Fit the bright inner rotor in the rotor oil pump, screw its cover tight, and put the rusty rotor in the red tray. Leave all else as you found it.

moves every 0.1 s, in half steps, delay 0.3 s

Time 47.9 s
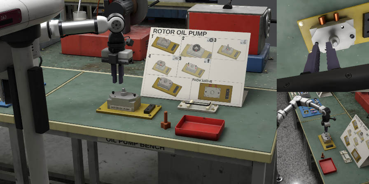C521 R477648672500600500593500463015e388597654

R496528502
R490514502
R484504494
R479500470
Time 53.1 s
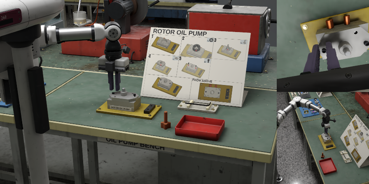C521 R474655674500600500593500464015e386599654

R562494478
R573500473
R567506473
R550514479
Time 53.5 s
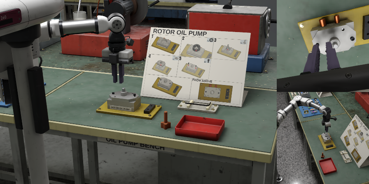C521 R479647672500600500593500464015e391595654

R530530488
R515542495
R507544497
R502534499
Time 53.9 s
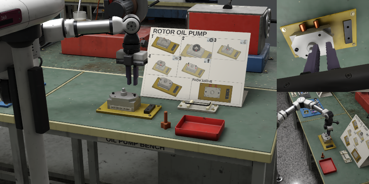C521 R493649666500600500593500464015e403596656

R492518502
R485506500
R479500479e478506499
R479500455
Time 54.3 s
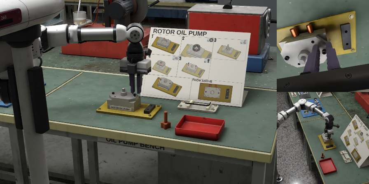C521 R495656666500600500593500464015e405600657

R491500451
R511498477
R525500517
R523502544
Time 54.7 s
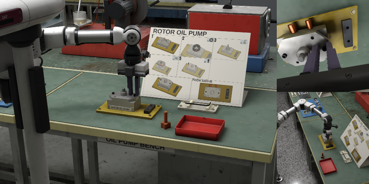C521 R492658662501600500593499464015e401601657

R509502549
R489502523
R474500486
R475498456
